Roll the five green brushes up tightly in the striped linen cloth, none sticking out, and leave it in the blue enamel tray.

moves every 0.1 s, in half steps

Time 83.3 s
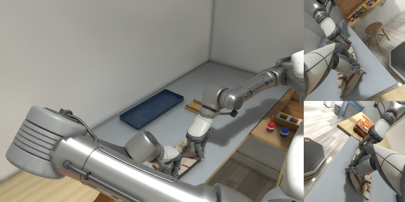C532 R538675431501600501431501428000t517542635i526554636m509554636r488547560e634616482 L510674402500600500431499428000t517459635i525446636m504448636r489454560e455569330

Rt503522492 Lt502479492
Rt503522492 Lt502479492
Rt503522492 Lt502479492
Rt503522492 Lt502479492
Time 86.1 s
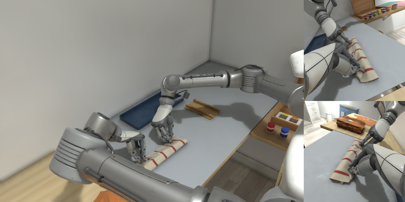C532 R510680457525594477431501428000t517542635i526554636m509554636r488547560e599624481 L481680430524594477431500428000t517459635i525446636m504448636r489454560e459595349

Rt502517494i498495498m498494496r500499501 Lt502484494i499506498m502505496r500500501
R501496497t499498498i501513502m500511499r501498505 L500496496t499501498i501491501m502490499r500502505
R501494497t496478499i500527500m499522500r501498508 Lt497519499i501478501m502473500r500501506
R501492497t496473500i500526500m500529500r500500507 L501494497t496525500i502474500r501503508
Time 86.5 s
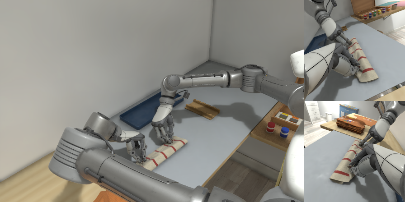C532 R510679457525594477431501428009t517539634i527565637m508564635r489545565e599623481 L481679429524594477431500428006t517461634i526439638m507438635r489455564e459595348

Rt496475500i499517499m498522500r500499506 Li500479499m500481500r500501507
R499494498t498489499i499511499m499513499r500499504 L501494497i499487498m500490500r500501505
R500480494e494486502 L501480493t500503500
R501458487 L501460487i499498499m500497500
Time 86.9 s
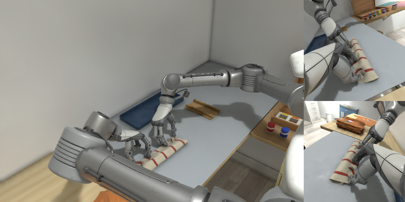C532 R510678457525594477431501428054t513515634i526586636m507586635r489544571e599622481 L481678429524594477431500428049t513482634i526417636m507417636r489456571e459593348

R501456482504516500500i500501500 L500456483500484500500
R501470482507540501500 L499470481499462503500
R502486484509558501500 L500484478499444503500
R505490485509564501500 L500490478502438504500
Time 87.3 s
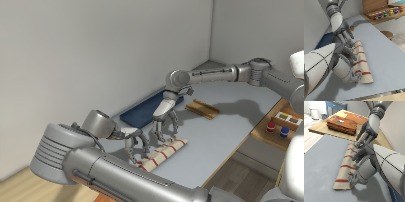C532 R510672455521595476419503442056t513515634i525587636m507587635r489544571e607617484 L481672427527594481445498416050t513482634i526417635m507417635r489456571e455584338

R504492483509566501500 L497492477502436504500
R504494479510566503500 L498492475502436504500
R503494475510566503500 L499492472502436504500
R502492473510566503500 L499494472500436504500
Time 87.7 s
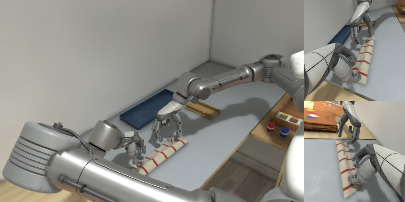C532 R510670451508597476401506492056t513515634i525587636m507587635r489544571e618614484 L481670422530595497495498400050t513482634i526417635m507417635r489456571e453574327

R502494473510566503500 L499494472500436504500
R500494474512566502500 L500494474502438504500
R500494474512566502500 L502494473502438506500e515464505
R499494472512566502500 L500494474500436506500e505486502
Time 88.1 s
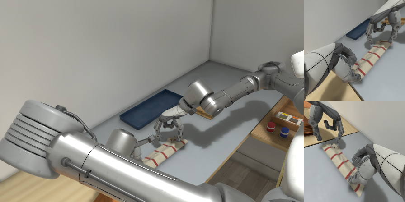C532 R510669446496598482408504539056t513515634i525587636m507587635r489544571e616623483 L481669417527596511540499408050t513482634i526417635m507417635r489456571e456563326

R498494475509560501500 L500496474498442505500e498506501
R500494478509550501500 L502498478498454505500e491520499
R500496485506532500500 L503500486499468503500e492522501
R499498492504516498500 L501500493499484503500e491522499
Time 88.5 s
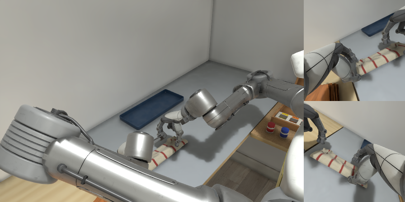C532 R510668442490599489426500568056t513515634i525587636m507587635r489544571e606630480 L481669413520596518568500426050t513482634i525417635m507417635r489456571e455565325

R501500497
R502500499502502499500 L502498499
L502498499500500500500
L502498499
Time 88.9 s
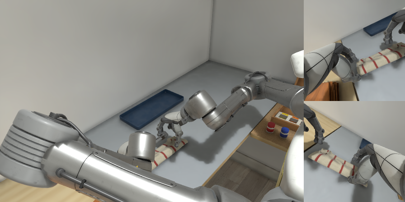C532 R509668442490599491429499571056t513515634i525587636m507587635r489544571e605630480 L481669413518597518571500429050t513482634i526417635m507417635r489456571e454567324

hold
R498506496 L503518503e491532504
R494520496 L506548509e483572511
R492528497500502500500 L505564513
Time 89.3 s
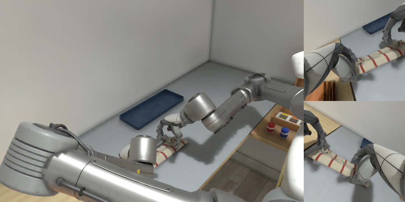C532 R509670442490599491429499571056t513515634i525587636m507587635r489544571e604632480 L482673414518597518571500430050t513482634i526417635m507417635r489456571e453573325

R491526499 L505560513502502499500
R497516497 L506538509
L504516500
hold
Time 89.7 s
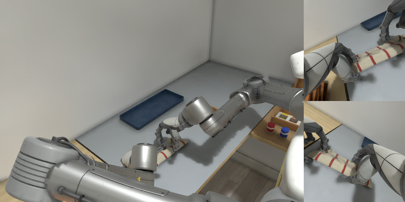C532 R508674442490599491430499571056t513515634i525587636m507587635r489544571e604635479 L482682416518597519570500429050t513482634i526417635m507416635r489456571e451583328

hold
Lt500498500
Lt501495500i500504500m500504500
Lt501494500i500505500m500505500
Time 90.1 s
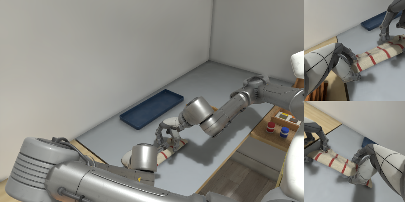C532 R508674442490599491430499571056t513515634i525587636m507587635r489544571e604635479 L482682416518597519570500429047t513481634i525417635m507417635r489456571e451583328

Lt501495500i500505500m500505500
Lt501495500i500505500m500505500
Lt501496500i500505500m500505500
Lt501496500i500505500m500505500
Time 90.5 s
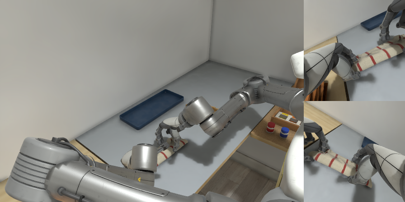C532 R508674442490599491430499571056t513515634i525587636m507587635r489544571e604635479 L482682416518597519570500429033t515474634i525425635m507424635r489456571e451583328

Lt501495500i500505500m500505500
Lt501495500i500505500m500505500
Lt501495500i500505500m500505500
Lt501496500i500505500m500505500
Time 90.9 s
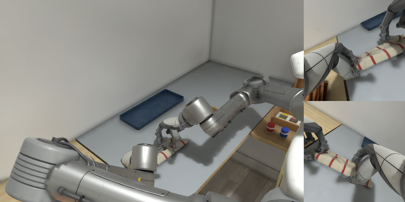C532 R508674442490599491430499571056t513515634i525587636m507587635r489544571e604635479 L482682416518597519570500429023t515469634i526430635m507429635r489456571e451583328

Lt501495500i500505500m500505500
Lt501495500i500505500m500505500
Lt501495500i500505500m500505500
Lt501495500i500505500m500505500
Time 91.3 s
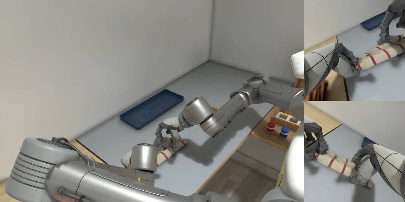C532 R508674442490599491430499571056t513515634i525587636m507587635r489544571e604635479 L482682416518597519570500429010t516463634i526437636m507436635r489456571e451583328

Lt501495500i500506500m500505500
Lt501495500i500506500m500505500
Lt501495500i500506500m500505500
Lt501495500i500507499m500505500
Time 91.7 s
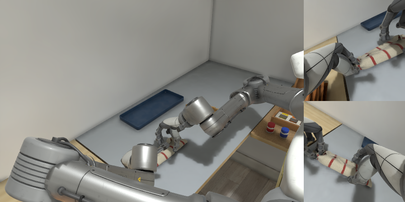C532 R508674442490599491430499571056t513515634i525587636m507587635r489544571e604635479 L482682416518597519570500429001t517459635i526442636m507441636r489456571e451583328

Lt501494500i500507499m500505500
Lt501492499m500506499
Lt501497498m499507499
Lt502488497i498505498m499505498
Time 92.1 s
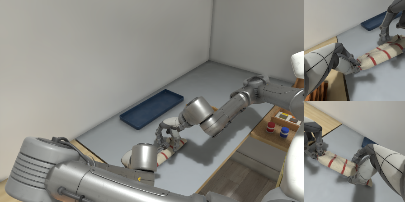C532 R508674442490599491430499571056t513515634i525587636m507587635r489544571e604635479 L482682416518596519570500429000t517460636i527446636m508444636r489456571e451583328

Lt502481494i497508497m499507496r500500497
Lt503473491i496510496m499509494
R499504498 L502486499502500499500t503474491m499509495r500500497
R499512498 L503462501505500496500t503474491r500500497e503476490
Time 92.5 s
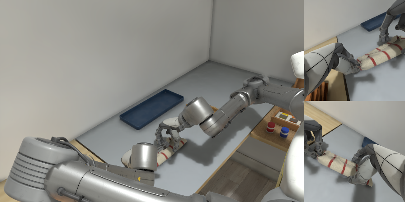C532 R508675442490599491430500571056t513515634i525587636m507587635r489544571e604635478 L482680416519596519570500429000t517460636i526446635m507446635r489456568e451582327

R498518496 L504442505508500493500t503474491r500500497
R500520496 L506432504508500493500t503474491r500500497
R500518496500500500500 L507434501508500493500t503475491r500499497
R498516496 L505438502508500493500t503475491r500499497e503466475
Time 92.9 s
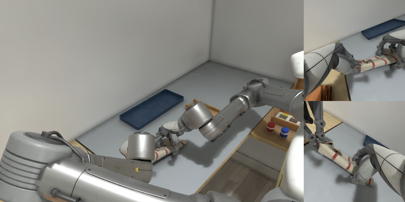C532 R507679441490599491430500571056t513515634i525587636m507587635r489544571e604638477 L484667417524594525571500429000t517459636i526446636m507446635r489456564e451575322

R498514496 L505458502506500493500t503475491r500499497e502476484
R499514498 L503478501t503475491r500499497
R501510497 Lt503475491
R501504497 Lt503475491r500499498
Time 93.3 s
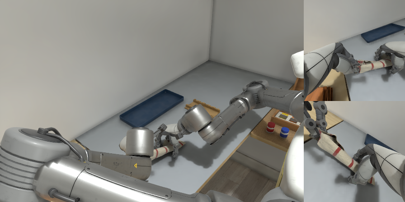C532 R507682441490599491430500571056t513515634i525587636m507587635r489544571e604639477 L484663418526593527571500429000t517459636i526446636m507446635r489455561e452571320

Lt503475491r500499499
Lt503475491
Lt503475491
Rt501504500i500496500m500496500 Lt503475491
Rt501507500i500493500m500493500 Lt503475491
Rt502510500i500490500m500490500 Lt503475491
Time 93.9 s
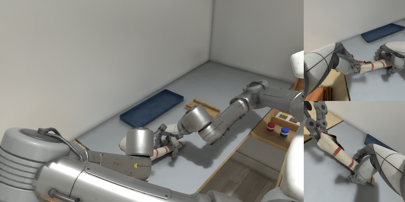C532 R507682441490599491430500571049t513518634i526583636m507584635r489544571e604640477 L484663418526593527571500429000t517459636i526446636m507446635r489454560e452571320

Rt502511500i500489500m500489500 Lt503475491
Rt502510501i500489500m500489500 Lt503475491
Rt501509501i500489500m500489500 Lt503475491
Rt501509500i500494500m500489500 Lt503475491
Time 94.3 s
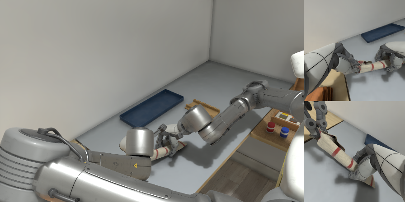C532 R507682441490599491430500571025t515529635i526570636m507571636r489544571e604640477 L484663418526593527571500429000t517459636i526446636m507446635r489454560e452571320

Ri500493500m500494500 Lt503475491
Rt501506499i500495499m500494499 Lt503475491
Rt501506499 Lt503475491
Rt500503499 Lt503475491
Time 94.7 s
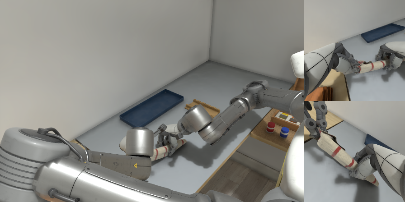C532 R507682441490599491430500571013t516535634i526564635m507564636r489544571e604640477 L484663418526593527571500429000t517459636i526446636m507446635r489454560e452571320

Rt501507498i499496499m499496498r500500498 Lt503475491
Rt501511496i499494498m499494497r500500497 Lt503475491
Rt501511497r500500497 Lt503475491
R501488497501500497500t501510497r500500497 Lt503475491
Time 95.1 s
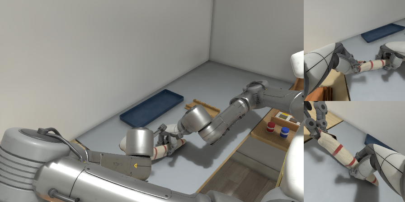C532 R507682441490599491430500571008t517538633i525562635m507563635r489544569e604640477 L484663418526593527571500429000t517459636i526446636m507446635r489454560e452571320

R499472498505502496500t500509498r500500497 Lt503475491
R498460496506502493500t500509498r500500497 Lt503475491
R498456496508502493500t500509498r500500497 Lt503475491
R501466497t501509497m500495498r500501497 Lt503475491
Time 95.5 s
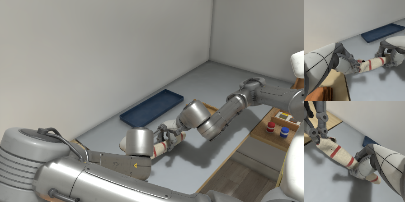C532 R507675441494600495431500572008t516538634i525562635m507562634r489544565e599636477 L484663418526593527571500429000t517459636i526446635m507446635r489454560e452571320

R501482497t501510497i499495499r500501497 Lt503475491
Rt501510497r500501497 Lt503475491
Rt501510497r500501498 Lt503475491
Rt501510497m499495499 Lt503475491
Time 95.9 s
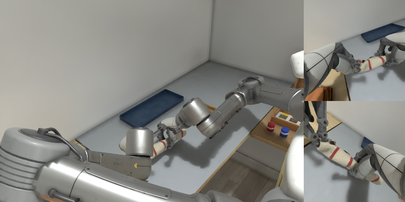C532 R507673441495600496431500572008t516538634i525561635m507562634r489545561e598635478 L484663418526593527571500429000t517459636i526446635m507446635r489454560e452571320

Rt501510497r500501499 Lt503475491
Rt501510497 Lt503475491
Rt501510497 Lt503475491
Rt501510497 Lt503475491
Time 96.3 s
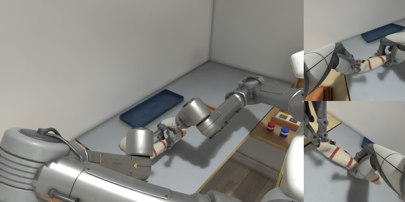C532 R507673441495600496431500572007t516538634i525561635m506561635r489546560e598635478 L484663418526593527571500429000t517459636i526446635m507446635r489454560e452571320

Rt501509497m500496498 Lt503475491
Rt501509497 Lt503475491
Rt501509498 Lt503475491
Rt501509498 Lt503477492i497509497m499507496
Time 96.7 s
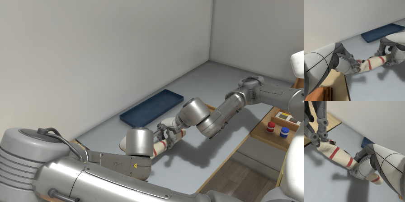C532 R507673441495600496431500572007t516538634i525561635m506561635r489546560e598635478 L484663418526593527571500429000t517459636i526446635m507446635r489454560e452571320

Rt501509497 L499500498t501488495i499499499m499498498r500501504
Rt501509498 L498500496t499505498i501487501m500486500r500503507
Rt501508498 L498498496t498514498i500483500m499483500r500503508
Rt501508498 L498498496t497517499i500483500m500482501r500502507
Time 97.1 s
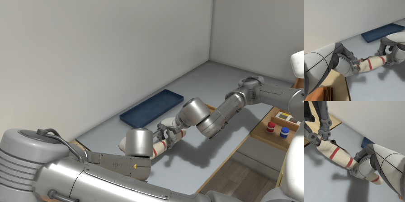C532 R507673441495600496431500572007t516538634i525561635m506561635r489546560e598635478 L484663418526593527571500429010t517462634i527436636m507435635r489457566e451571319

Rt501507498i500496499m500497499 L498498496t498511500i499490499m500491500r500500505
Rt500506498r500500501 L494492490m500497500
Rt500506498i500497499r500499502 L480476478
Rt500505499m500498499 L461460464
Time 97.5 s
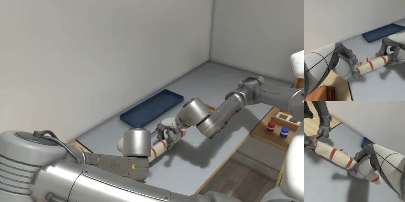C532 R507673441495600495431500572007t516537634i526561635m507561635r489546561e598635478 L481661416526593527571500429031t515473634i526426635m507426635r489457571e451570316

Rr500499502 L440448453e507454426
R502492499r500499502e494490502 L425444449e510448418
R503476503 L417446450e515452420
R508456510t500505499i499498500r500500502 L421452455e514468427
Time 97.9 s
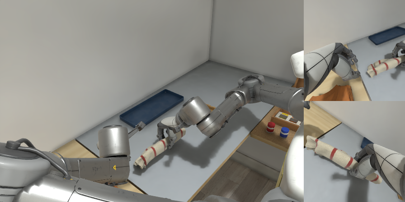C532 R507672441495600496431500572008t516537635i526561635m507561635r489545563e598633478 L469651407526593527571500429031t515473634i526426635m507426635r489457571e453560299

R512440523t500504499m500498500r500500502 L437462463e509486442
R516438543r500499503 L459474474e505496465
R519448572t500503499 L480486489
R520466596r500499503
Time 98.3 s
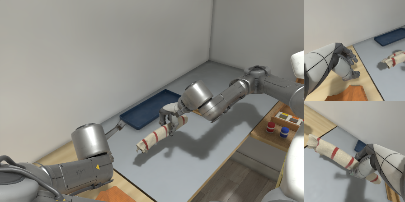C532 R510660450495600496431500572009t516536635i526561636m507561636r489544566e605623482 L457645400527593527570500429031t515473634i526426635m507426635r489457571e455558289

R520482606500498500500
R518492607r500500502
R518496607r500500502
R520498606e551472503
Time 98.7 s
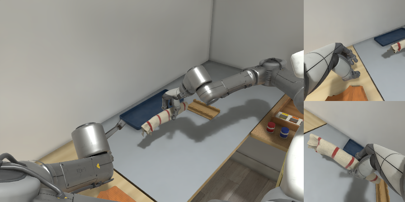C532 R513658470496600495430500571009t516536635i525561636m507561636r489544568e619617484 L457645400526593527571500429031t515473634i526426635m507426635r489457571e455558289

R520498606503498501500
R518498603
R516496597r500500501
R513496585500500500500
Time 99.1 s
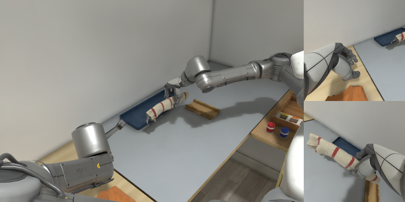C532 R517658495496600496429500571009t516536635i525561636m507561636r489544569e627612484 L457645400526593527571500429031t515473634i526426635m507426635r489457571e455558289

R512496566m500499499
R509496544
R505498522
Rt500503500
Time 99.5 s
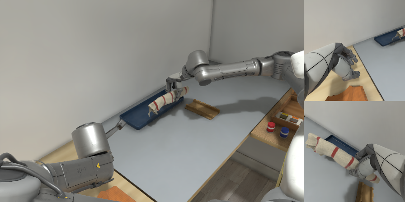C532 R518658506496600495429500571009t516536635i525561636m507562636r489544570e628611484 L457645400526593526571500429031t515473634i526426635m507426635r489457571e455558289

R500498500
hold
R501496497
Rm500498500
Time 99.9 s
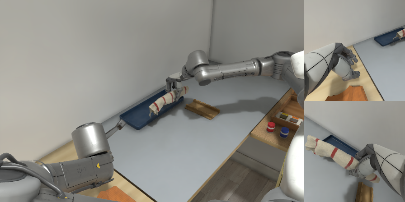C532 R518658506496600495429500571010t516535635i525561636m507562636r489544570e628611484 L457645400526593526571500429031t515473634i526426635m507426635r489457571e455558289

hold
Rt501504499
hold
Rm500498499
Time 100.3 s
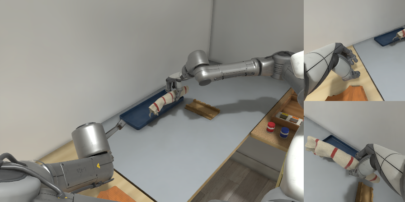C532 R518658506496600496429500571010t516535635i525561636m507561636r489544570e628611484 L457645400526593527571500429031t515473634i526426635m507426635r489457571e455558289

hold
hold
hold
R501498497500498500500
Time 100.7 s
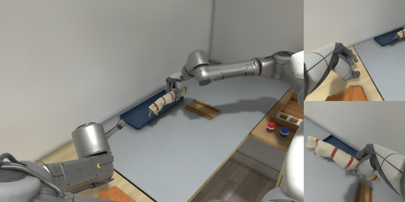C532 R518658506496600496429500571010t516535635i525561636m507561636r489544570e628611484 L457645400526593526571500429031t515473634i526426635m507426635r489457571e455558289

hold
hold
hold
hold
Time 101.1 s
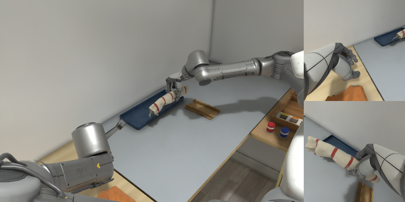C532 R518658506496600496429500570010t516535635i525561636m507561636r489544570e628611484 L457645400526593526571500429031t515473634i526426635m507426635r489457571e455558289

hold
hold
hold
hold
hold
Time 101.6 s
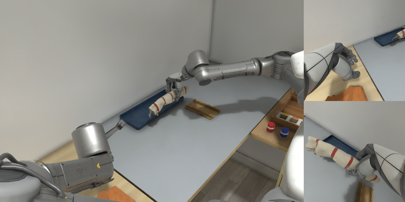C532 R518658506496600495429500570010t516535635i525561636m507561636r489544570e628611484 L457645400526593526571500429031t515473634i526426635m507426635r489457571e455558289

hold
hold
hold
hold
hold
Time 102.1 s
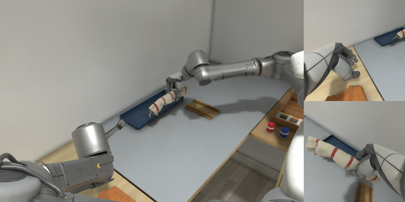C532 R518658506496600495429500570010t516535635i525561636m507561636r489544570e628611484 L457645400526593527571500429031t515473634i526426635m507426635r489457571e455558289

Rt501505499
hold
hold
hold
